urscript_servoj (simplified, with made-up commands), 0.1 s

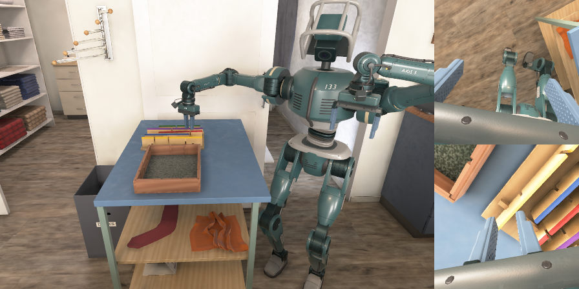R joints 95 105 -97 101 -91 88 -6, 289 -572 129, 1 1 -100, 5 -100 -1, 26. L joints 132 54 -103 117 121 -98 62, 356 216 325, 0 0 -100, 0 -100 0, 110. Torso joints 398. Base. Camera 1282 389 650, -72 -56 -41, -62 79 1
right: servoj([1.6547, 1.8336, -1.6850, 1.7642, -1.5889, 1.5330, -0.1132])
right: rq_move(195)
left: servoj([2.2965, 0.9427, -1.8057, 2.0333, 2.1056, -1.7077, 1.0805])
left: rq_move(0)
set_torso([0.398])
set_base([0.000, 0.000, 0.0000])

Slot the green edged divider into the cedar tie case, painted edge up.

right: servoj([1.6205, 1.8513, -1.6946, 1.6153, -1.5789, 1.4849, -0.0014])
